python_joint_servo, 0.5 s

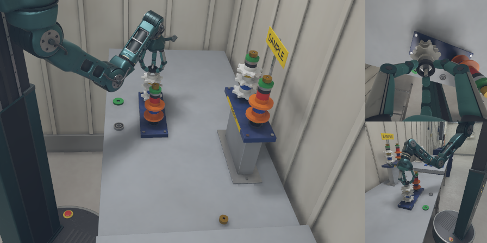R joints -73 40 89 21 -94 154, 196 519 191, 0 -1 -100, 30 -96 1, 37, tips 0 -28 152, 23 13 152, -22 13 152. Torso joints 691. Base. Camera 728 -744 995, -22 75 -62, 93 35 9
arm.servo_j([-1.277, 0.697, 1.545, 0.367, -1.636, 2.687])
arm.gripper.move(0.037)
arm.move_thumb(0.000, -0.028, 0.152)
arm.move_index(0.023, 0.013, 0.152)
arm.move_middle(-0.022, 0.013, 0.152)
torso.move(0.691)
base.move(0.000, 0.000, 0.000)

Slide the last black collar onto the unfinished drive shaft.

arm.servo_j([-1.277, 0.670, 1.521, 0.366, -1.586, 2.668])
arm.move_thumb(0.000, -0.029, 0.152)
arm.move_index(0.024, 0.013, 0.152)
arm.move_middle(-0.024, 0.013, 0.152)
